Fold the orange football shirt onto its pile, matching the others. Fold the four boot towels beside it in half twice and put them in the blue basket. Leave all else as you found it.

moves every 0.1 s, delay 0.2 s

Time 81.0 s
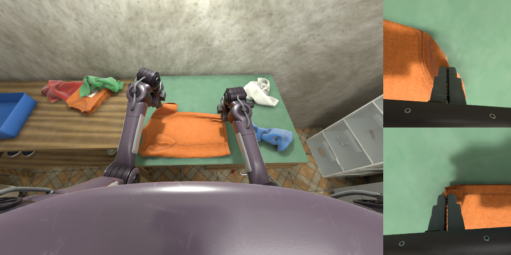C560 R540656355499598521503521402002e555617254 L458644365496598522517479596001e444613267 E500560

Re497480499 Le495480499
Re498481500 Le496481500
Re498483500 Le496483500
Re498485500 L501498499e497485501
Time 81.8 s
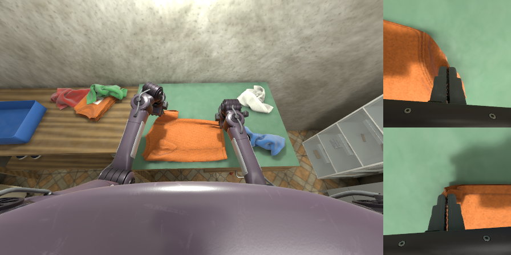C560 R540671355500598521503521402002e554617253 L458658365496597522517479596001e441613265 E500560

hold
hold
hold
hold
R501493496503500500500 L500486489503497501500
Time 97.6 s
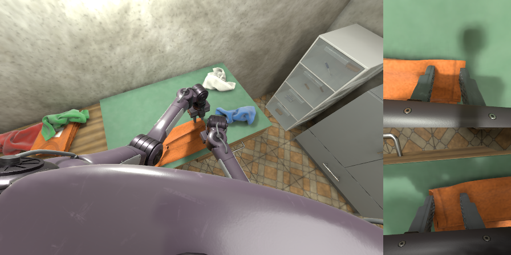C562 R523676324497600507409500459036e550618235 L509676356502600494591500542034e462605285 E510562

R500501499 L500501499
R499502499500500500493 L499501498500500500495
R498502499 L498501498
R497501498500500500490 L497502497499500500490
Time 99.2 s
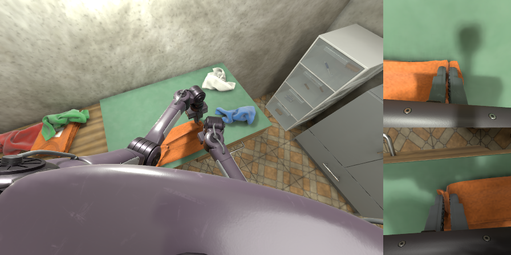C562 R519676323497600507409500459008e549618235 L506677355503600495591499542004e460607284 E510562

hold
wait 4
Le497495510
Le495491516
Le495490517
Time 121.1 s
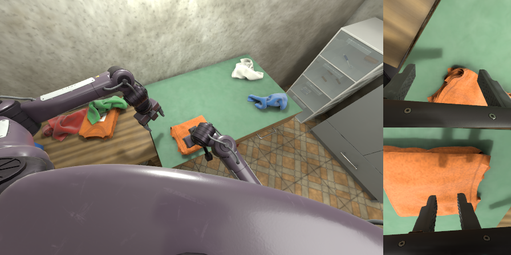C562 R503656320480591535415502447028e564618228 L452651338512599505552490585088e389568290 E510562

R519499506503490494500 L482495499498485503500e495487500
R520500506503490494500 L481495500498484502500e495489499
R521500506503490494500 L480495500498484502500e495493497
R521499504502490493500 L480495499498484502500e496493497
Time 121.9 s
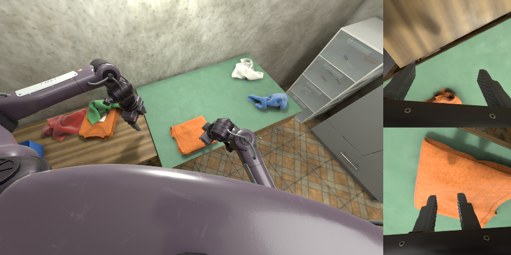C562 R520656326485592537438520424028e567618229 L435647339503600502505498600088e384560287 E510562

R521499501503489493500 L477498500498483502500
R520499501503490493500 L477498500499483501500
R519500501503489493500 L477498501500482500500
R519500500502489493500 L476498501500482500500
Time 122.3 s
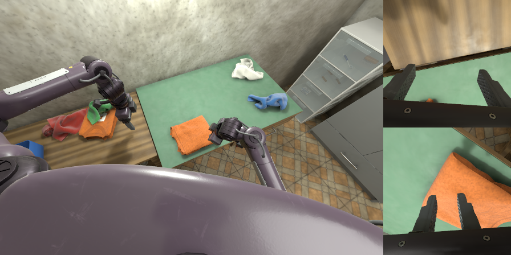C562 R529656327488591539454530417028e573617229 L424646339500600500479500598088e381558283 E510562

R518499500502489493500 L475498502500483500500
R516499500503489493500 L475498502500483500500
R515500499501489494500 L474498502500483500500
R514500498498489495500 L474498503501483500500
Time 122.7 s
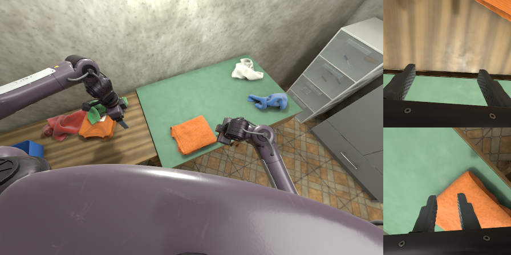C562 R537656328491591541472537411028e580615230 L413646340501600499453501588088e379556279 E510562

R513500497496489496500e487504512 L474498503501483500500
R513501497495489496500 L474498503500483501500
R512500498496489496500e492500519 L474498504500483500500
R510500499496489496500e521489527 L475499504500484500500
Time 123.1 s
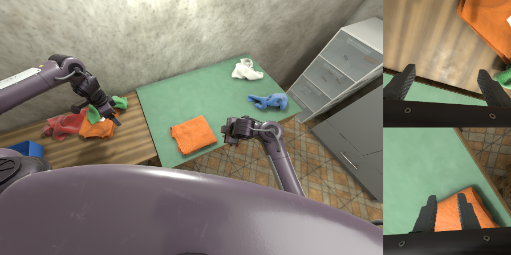C562 R542656327491593536488535407028e576616234 L402646342501600500434500575088e377554277 E510562

R511500498496489496500e554472537 L475499503500484500500
R514501496495490496500e556465535 L476498504500484500500
R515502494495490496500e539469527 L477498504500484501500
R511501495496490496500e525475521 L478499504500485501500
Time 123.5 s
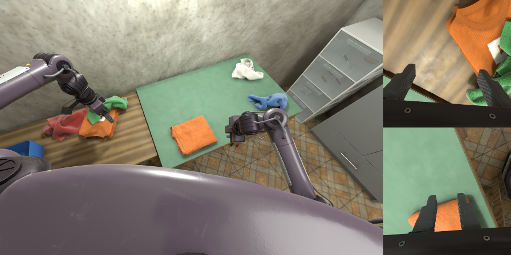C562 R546656327492595529507529405028e593606247 L391646344501600500417501556088e377553276 E510562

R510501496496490496500e519478519 L478499504500485500500
R509500496496491497500e515480517 L479499505501486500500
R509500496496491497500e512482515 L481500505501487500500
R509501496496491497500e509483514 L482501505500487500500
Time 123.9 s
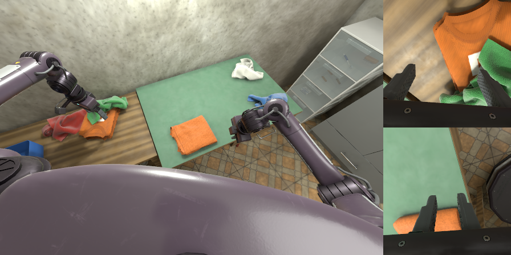C562 R551657325494597522522522405028e602596254 L381645347501600500406501535088e377554277 E510562

R509501496497492497500e507484513 L482503506500487500500
R507500496497492497500e506486512 L483505506500487501500
R506500496497492497500e504487511 L484506505500488501500
R506500496497493497500e503488511 L485506505500489500500
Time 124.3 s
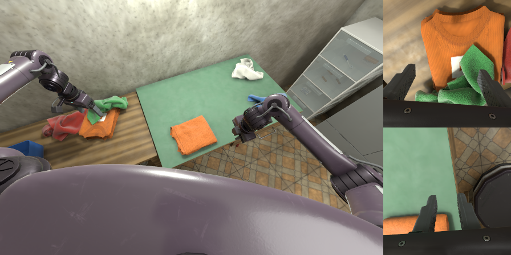C562 R555657324497599515537515408028e606589259 L371647350501600500401501513088e379556280 E510562

R506500496498493497500e503489510 L486506505500490500500
R505500496498493498500e502491509 L487506504500491501500
R505500496498494498500e501491508 L488505504501491501500
R505500496498495498500e500492508 L489504504501492500500
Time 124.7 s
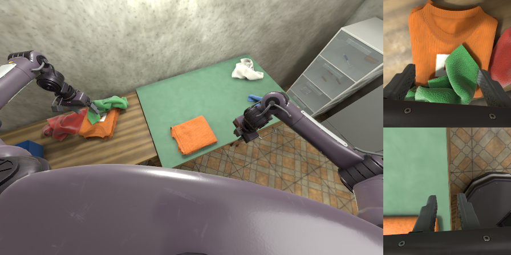C562 R557658322500599511548510413028e609584263 L365651352500600500400500497088e382559285 E510562

R503500497498497499500e499495506 L493503502500495500500
hold
hold
L501498498
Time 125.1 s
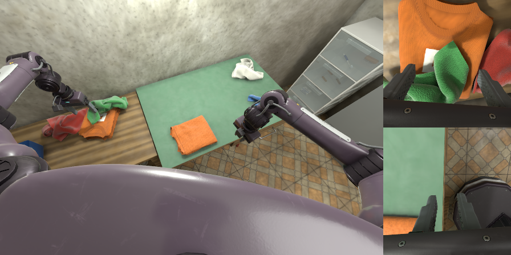C562 R558658322501600508552506415028e609582264 L361653354500600500401500489088e385560288 E510562

hold
hold
hold
L502498498
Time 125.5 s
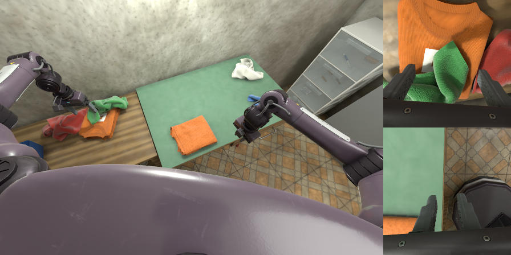C562 R558658322501600508552506415028e609582264 L361652354500600500401500489088e385560288 E510562

hold
hold
L500502498500499500494
L498506498
L498509498
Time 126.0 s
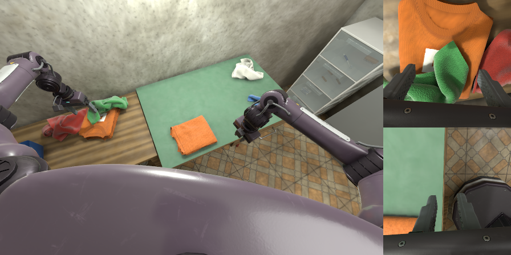C562 R558658322501600508552506415028e609582264 L361653354500600500401500488088e385560288 E510562

L498510497
L498512497
L497512498
L499512499
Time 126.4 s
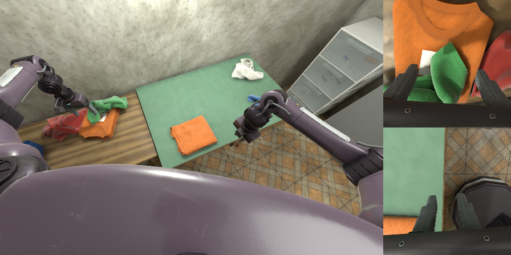C562 R558658322501600508552506415028e609582264 L360657354500600500401500488082e387563290 E510562

L500512499
L501512498
L501511497
L501509497
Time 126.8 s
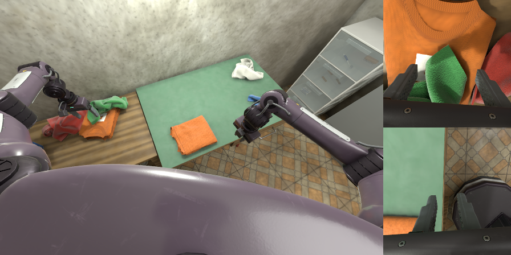C562 R558658322501600508552506415028e609582264 L359664354500600500401500488082e391566294 E510562

L501506498
L501503498
hold
L503498498
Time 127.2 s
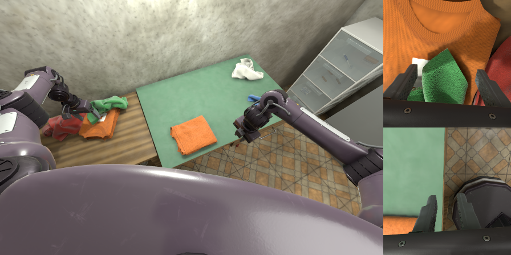C562 R558658322501600508552506415028e609582264 L358668354500600500401500488082e395568297 E510562

L502497498501500501486
hold
L501498497500500500500
hold
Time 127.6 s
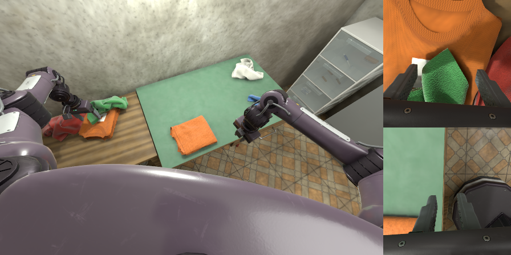C562 R558658322501600508552506415028e609582264 L358668354500600500401500488082e393568295 E510562

hold
hold
L501498497500500500486
hold
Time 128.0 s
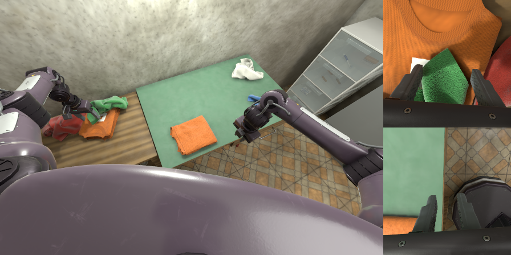C562 R558658322501600508552506415028e609582264 L358668354500600500401500488068e394568296 E510562

hold
hold
L503498497500500500486
hold
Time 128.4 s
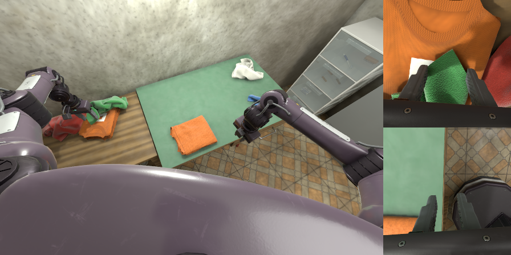C562 R558658322501600508552506415028e609582264 L358668354500600500401500488054e395568296 E510562

hold
hold
L501499498501500500486
hold
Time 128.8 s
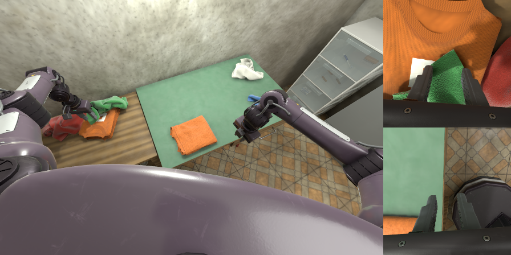C562 R558658322501600508552506415028e609582264 L359668354500600500401500488040e394568296 E510562

L502498497
hold
hold
hold
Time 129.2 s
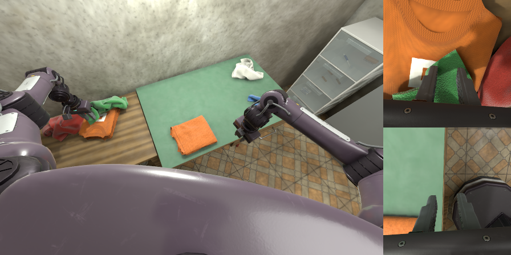C562 R558658322501600508552506415028e609582264 L358668354500600501401500488026e393568295 E510562

L502498498500500501486
hold
L502498498500500500500
hold
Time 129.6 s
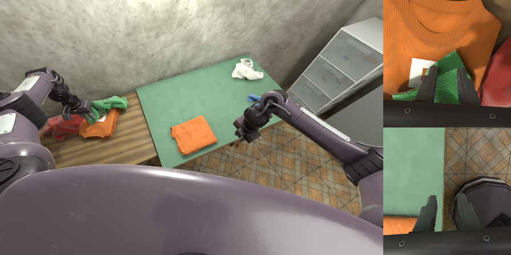C562 R558658322501600508552506415028e609582264 L359668354500600500401500488026e393568294 E510562

hold
hold
hold
hold
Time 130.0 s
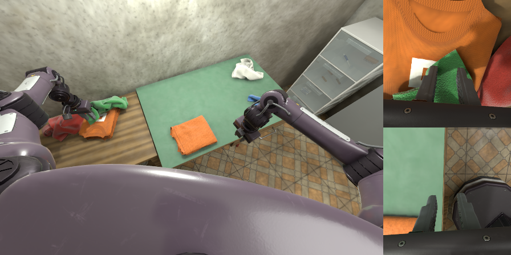C562 R558658322501600508552506415028e609582264 L359668354500600500401500488013e393568295 E510562

L501499497500500500488
hold
L502498498
hold
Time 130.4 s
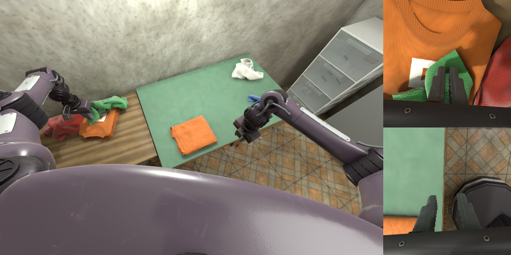C562 R558658322501600508552506415028e609582264 L358668354500600500401500488000e394568296 E510562

hold
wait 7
L502498497
hold
hold
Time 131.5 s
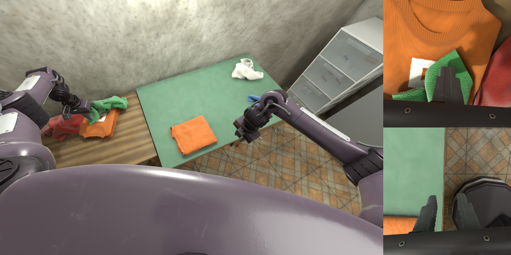C562 R558658322501600508552506415028e609582264 L359668354500600500401500488000e394568295 E510562

hold
L502498498500500500540
L501498499500500500540
L500498500500500500540
L499497500500500500540
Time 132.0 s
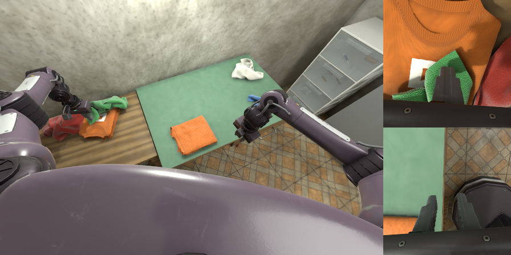C562 R558658322501600508552506415028e609582264 L358668354500600500401500488000e395568296 E510562

L499497500500500500540
L499496501500500500540
Re499500502 L499495501500500500540e507500506
L499496500500500500540
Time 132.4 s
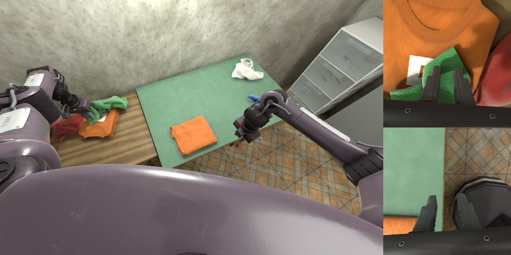C562 R558657322501600508552506415028e609581265 L357666355500600500401500488039e400568301 E510562

L502500498500500500526
L502505496
L501505497
L502507497
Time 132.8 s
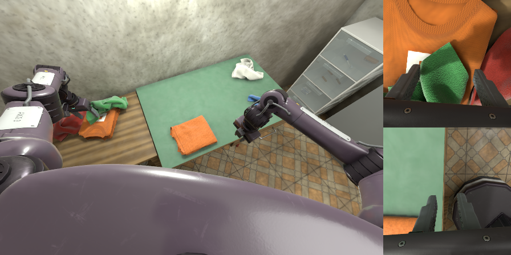C562 R558658322501600508552506415028e609582264 L356667356500600500401500488080e402569303 E510562

L502507497
L502506498
L502505498
L502504498
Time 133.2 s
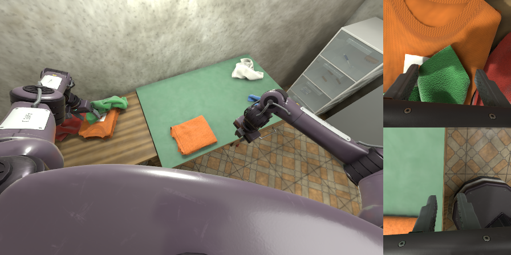C562 R558658322501600508552506415028e609582264 L356671356500600500401500488080e403571302 E510562

hold
hold
L502502497500501501486
hold
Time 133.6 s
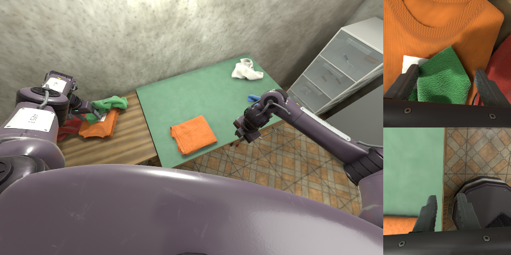C562 R558658322501600508552506415028e608582265 L356672356501600500401501488080e403572303 E510562

L502502497
hold
hold
hold
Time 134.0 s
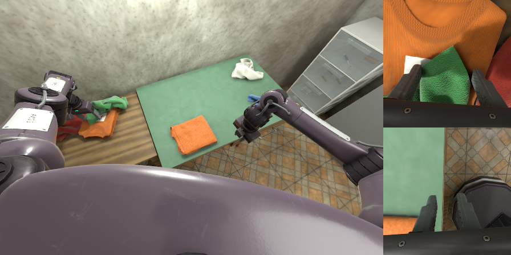C562 R558658322501600508552506415028e608582265 L357672356501600501401501489066e403571303 E510562

L498502497499499501490
L498502497499499501490
L498502496500500502494
hold
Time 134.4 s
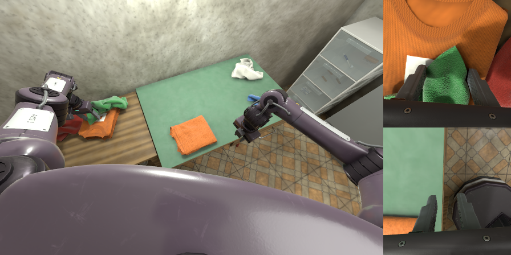C562 R558658322501600508552506415028e608582265 L357672356502600500401502488056e403572303 E510562

hold
hold
hold
hold
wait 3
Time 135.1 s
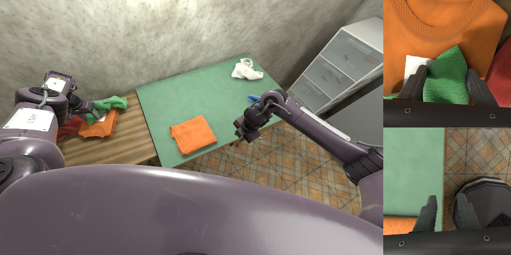C562 R558658322501600508552506415028e608582265 L357672356502600501401502489057e403571302 E510562

hold
L498502496499500502490
L498502496499500502490
L498502496499500502495
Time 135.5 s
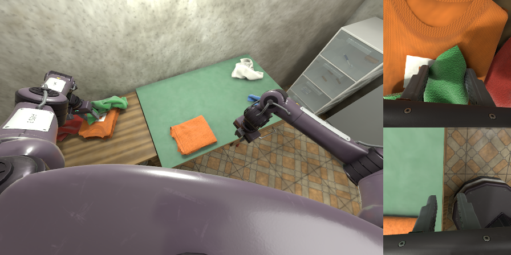C562 R558658322501600508552506415028e608582265 L357672356502600501401502489044e403571303 E510562

hold
hold
hold
hold
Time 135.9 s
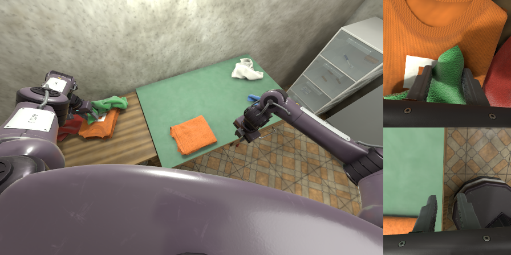C562 R558658322501600508552506415028e608582265 L357672356501600500401501489037e403572303 E510562

hold
L498502496500500501490
L498502496500500501490
L498502496499499501495
hold
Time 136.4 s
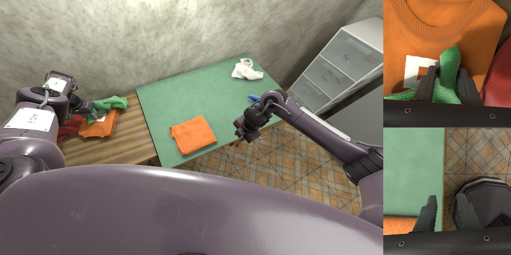C562 R558658322501600508552506415028e608582265 L357672356501600501401501489028e403571303 E510562

L499502496500500502500
hold
L499502496499500501490
hold
